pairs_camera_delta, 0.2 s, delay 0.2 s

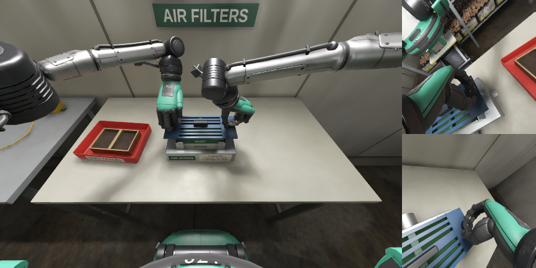R 107 -39 470, 0 64 77, 85 -40 34, 26, tips 15 25 124, 24 66 125, 5 65 125, -10 43 56, -22 42 51. L -110 -39 469, -1 65 76, 7 -76 65, 25, tips 15 -26 124, 23 -66 125, 6 -66 125, -10 -43 56, -22 -42 51. Base. Head 0 41. Camera 1275, 0 -65 -76

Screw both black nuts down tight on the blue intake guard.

R: position x=+1 y=+1 z=+0 rotation rx=-0.8 ry=-0.8 rz=-0.9 grip=+10 thumb thumb_x=+0 thumb_y=-6 thumb_z=+0 index index_x=+0 index_y=+6 index_z=+0 middle middle_x=+0 middle_y=+7 middle_z=+0 ring ring_x=+0 ring_y=+0 ring_z=+0 little little_x=+1 little_y=-1 little_z=+1 | L: position x=+0 y=+0 z=+1 rotation rx=+0.0 ry=-0.6 rz=-0.7 grip=+9 thumb thumb_x=+0 thumb_y=+5 thumb_z=+0 index index_x=+0 index_y=-6 index_z=+0 middle middle_x=+0 middle_y=-6 middle_z=+0 ring ring_x=+0 ring_y=+1 ring_z=+0 little little_x=+0 little_y=+0 little_z=+0 | base forward=+0 left=+0 turn_left=+0.0
